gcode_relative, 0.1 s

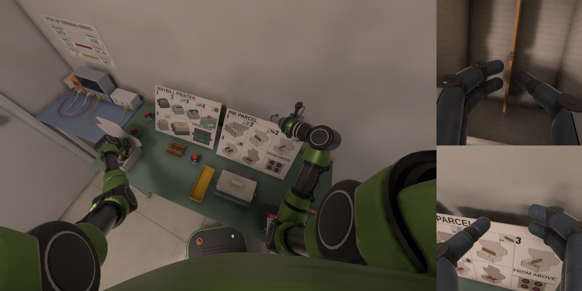R 535 -354 374, 79 -24 -56, -29 -96 0, 44, tips 0 -31 145, 12 30 146, -12 30 146. L 631 479 48, 2 29 -96, 89 -45 -12, 14, tips 0 16 145, 12 -15 147, -12 -14 147. Base. Camera 101 -9 929, 51 -7 -86, -13 -99 0

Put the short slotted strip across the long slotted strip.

T1 G91 G1 X0.0 Y0.0 Z0.0 A0.0 B0.0 C0.0 S44.2
T2 G91 G1 X-0.1 Y0.1 Z5.1 A0.0 B0.0 C0.0 S13.9
